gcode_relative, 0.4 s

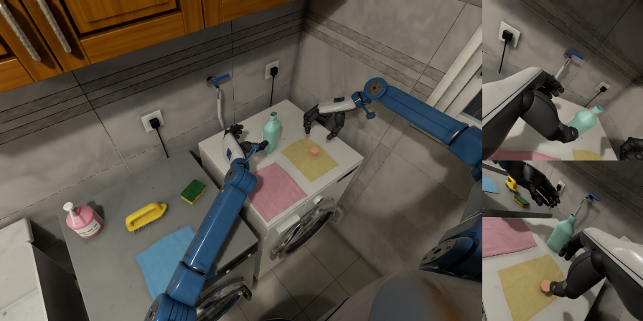R 654 -640 149, 4 17 -99, 82 56 13, 74, tips 22 19 177, 34 114 178, 9 114 177, -14 57 94, -30 55 85. L 774 -358 196, 27 -89 -38, -96 -28 -2, 106, tips 21 -3 176, 30 -130 178, 6 -130 178, -18 -131 173, -40 -133 153. Camera 210 100 949, 51 -36 -78, -59 -81 0

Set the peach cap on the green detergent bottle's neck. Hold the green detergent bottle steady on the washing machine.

T1 G91 G1 X-4.4 Y-11.2 Z-53.7 A-7.7 B2.7 C11.4 S74.2
T2 G91 G1 X4.8 Y-53.3 Z-26.6 A2.2 B1.8 C-2.0 S106.3
